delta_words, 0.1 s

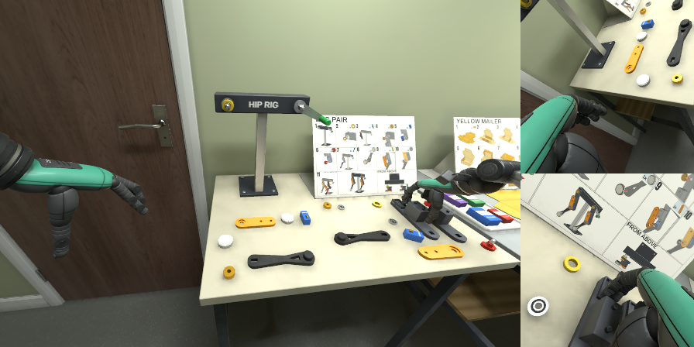R 507 363 460, 0 100 1, -6 -1 100, 72, tips 15 4 125, 24 90 125, 6 91 125, -10 40 66, -21 39 59. L -251 245 237, 0 100 0, -54 0 -84, 96, tips 15 12 123, 21 -106 124, 4 -106 125, -13 -107 122, -28 -104 102. Base. Camera 403, 2 49 87, 100 -4 0

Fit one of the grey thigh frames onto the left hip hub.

R right 1 close 1t500500500i500498500m500498500r500500501l499500500 L right 0 B500500500
